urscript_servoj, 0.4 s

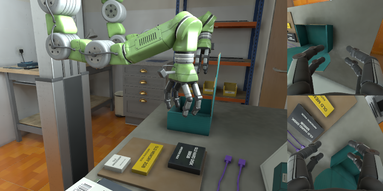R joints 0 1 69 42 60 -148 -80, 553 -194 969, 0 0 -100, -77 63 0, 68, tips 19 -42 146, 18 42 147, -18 42 147, -18 -42 147. L joints 12 8 80 25 91 -156 -24, 561 209 1046, 1 -37 -93, -2 93 -37, 55, tips 18 36 146, 18 -35 146, -18 -35 146, -18 35 146. Torso joints 740. Base. Camera 682 -833 1189, -37 89 -27, 92 38 1
servoj([-0.0035, 0.0258, 1.2041, 0.7414, 1.0541, -2.5821, -1.4021]) # right
rq_move(117) # right
set_thumb([0.019, -0.042, 0.146]) # right
set_index([0.018, 0.042, 0.147]) # right
set_middle([-0.018, 0.042, 0.147]) # right
set_ring([-0.018, -0.042, 0.147]) # right
servoj([0.2163, 0.1426, 1.3993, 0.4419, 1.5904, -2.7248, -0.4220]) # left
rq_move(144) # left
set_thumb([0.018, 0.036, 0.146]) # left
set_index([0.018, -0.035, 0.146]) # left
set_middle([-0.018, -0.035, 0.146]) # left
set_ring([-0.018, 0.035, 0.146]) # left
set_torso([0.740])
set_base([0.000, 0.000, 0.0000])

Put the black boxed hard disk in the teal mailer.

servoj([0.1003, 0.1902, 0.9777, 0.7969, 1.0358, -2.5613, -1.8352]) # right
rq_move(88) # right
set_thumb([0.019, -0.051, 0.146]) # right
set_index([0.018, 0.051, 0.147]) # right
set_middle([-0.018, 0.051, 0.147]) # right
set_ring([-0.018, -0.051, 0.147]) # right
servoj([0.2182, 0.1346, 1.4312, 0.4027, 1.5524, -2.6836, -0.4657]) # left
rq_move(143) # left
set_index([0.018, -0.036, 0.146]) # left
set_middle([-0.018, -0.036, 0.146]) # left
set_ring([-0.018, 0.036, 0.146]) # left
set_base([0.000, 0.000, 0.0001])
